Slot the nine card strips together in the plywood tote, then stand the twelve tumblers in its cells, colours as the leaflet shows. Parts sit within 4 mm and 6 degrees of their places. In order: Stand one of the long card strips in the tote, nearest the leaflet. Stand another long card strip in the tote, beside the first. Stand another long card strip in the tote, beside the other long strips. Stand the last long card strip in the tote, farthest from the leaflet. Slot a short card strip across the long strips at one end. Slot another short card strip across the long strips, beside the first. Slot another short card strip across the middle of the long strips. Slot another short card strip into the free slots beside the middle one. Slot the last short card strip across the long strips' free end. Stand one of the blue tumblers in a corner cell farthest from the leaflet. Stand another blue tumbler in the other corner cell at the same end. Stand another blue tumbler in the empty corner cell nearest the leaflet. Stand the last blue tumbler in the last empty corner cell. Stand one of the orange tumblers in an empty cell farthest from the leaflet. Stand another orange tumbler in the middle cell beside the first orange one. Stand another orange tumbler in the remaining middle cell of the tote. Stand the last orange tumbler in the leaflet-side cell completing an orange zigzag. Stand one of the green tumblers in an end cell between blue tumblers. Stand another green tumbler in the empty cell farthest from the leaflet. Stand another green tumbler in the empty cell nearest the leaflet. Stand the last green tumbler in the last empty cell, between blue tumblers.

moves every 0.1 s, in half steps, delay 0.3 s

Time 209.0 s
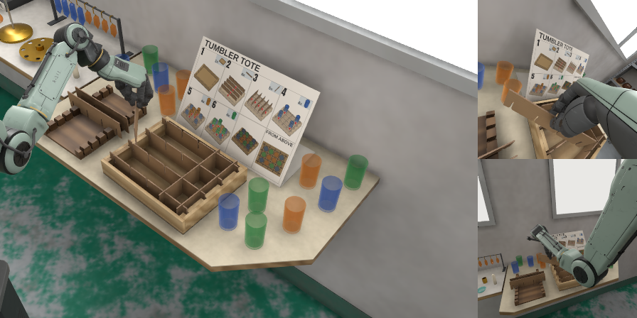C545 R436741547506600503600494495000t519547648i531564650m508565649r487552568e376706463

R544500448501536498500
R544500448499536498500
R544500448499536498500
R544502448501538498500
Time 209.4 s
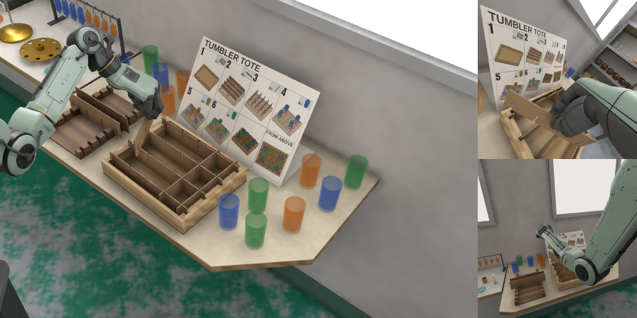C545 R445741537508600503595493471000t519547648i531564650m508565649r487552568e378706462

R544502448501538498500
R540510451501534498500
R536520459500530500500
R522528473500518500500
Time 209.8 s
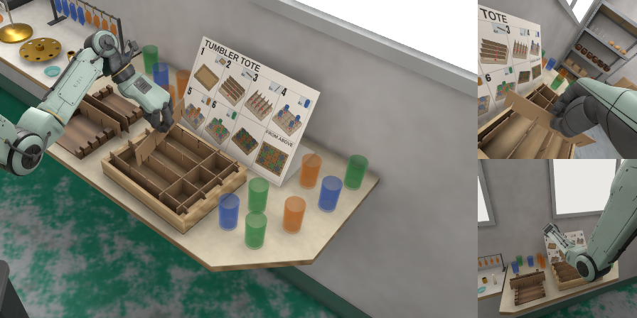C545 R454742525510600502583493445000t519547648i531564650m508565649r487552568e382705462

R509532489499508498500
R501522498
hold
hold
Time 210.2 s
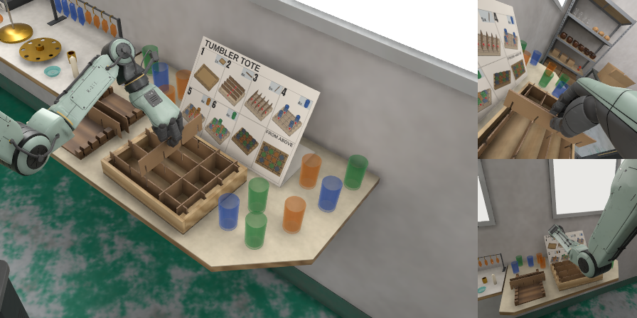C545 R461747517510599501572493430000t519547648i531564650m508565649r487552568e386704462

hold
hold
R500510500
R500522500
